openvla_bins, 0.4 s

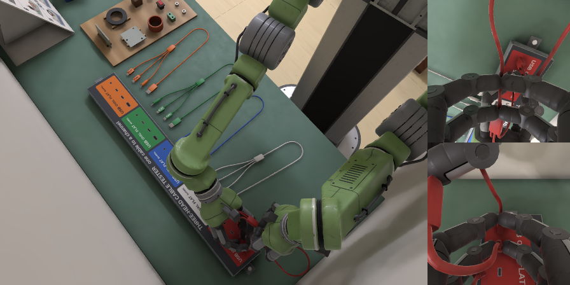R 68 232 901, 49 78 39, -75 60 -28, 0, tips 18 -7 145, 18 7 145, -18 10 146, -18 -9 146. L 115 197 841, -21 27 94, -50 79 -34, 0, tips 19 8 131, 18 -4 131, -18 -6 132, -18 7 132. Base. Camera 980, 6 -36 -93

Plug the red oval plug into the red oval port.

127 126 125 128 128 128 0 128 147 113 128 104 105 128 104 105 128 152 104 128 128 128 128 128 128 0 128 128 128 128 128 128 128 128 128 128 128 128 128 128 128
